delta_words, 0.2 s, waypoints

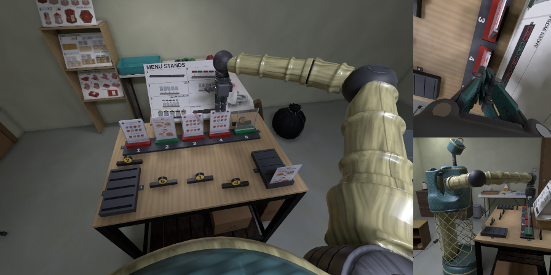R 70 503 736, 0 100 0, -17 0 99, 1. Base. Head -19 44. Camera 672, 0 69 72, 100 0 0

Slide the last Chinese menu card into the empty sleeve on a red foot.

R left 1 down 5 tipaway 0 close 1
